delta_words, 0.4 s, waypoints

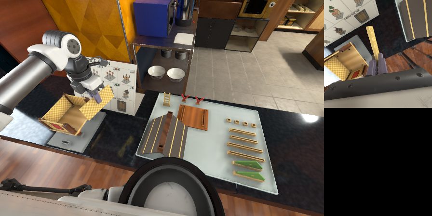R -266 388 346, 1 100 0, 88 0 -47, 4. Base. Head 8 52. Camera 649, 0 79 61, 100 0 0

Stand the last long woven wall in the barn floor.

R left 131 away 13 ccw 14 close 4 B500500500
